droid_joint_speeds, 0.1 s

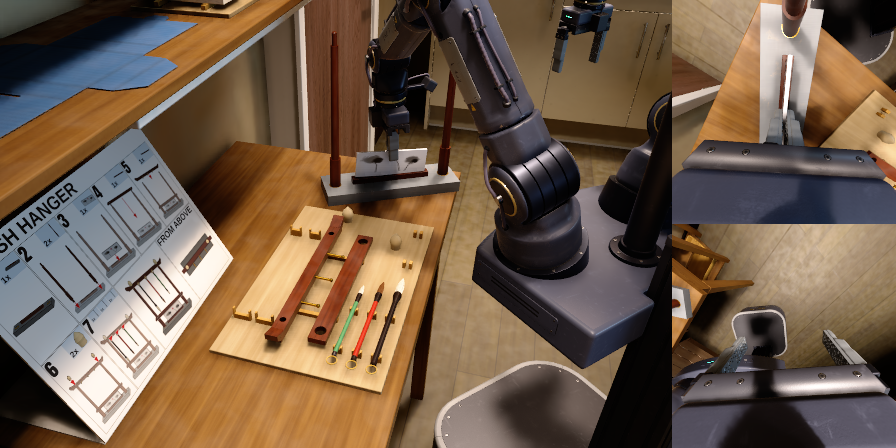R joints -1 2 7 106 -21 76 13, 369 -249 1039, 0 0 -100, 0 -100 0, 110. L joints -7 29 -4 103 -17 52 85, 452 189 889, -3 -8 -100, -94 33 0, 4. Torso joints 471. Base. Camera -481 884 1498, 71 -42 -57, -51 -86 -1

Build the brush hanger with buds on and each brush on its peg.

[0.00, 0.00, 0.00, 0.00, 0.00, 0.00, 0.00, 0.00, 0.21, 0.06, 0.09, -0.08, 0.20, 0.02, -0.25, 1.00, 0.000, 0.000, 0.000, 0.00]
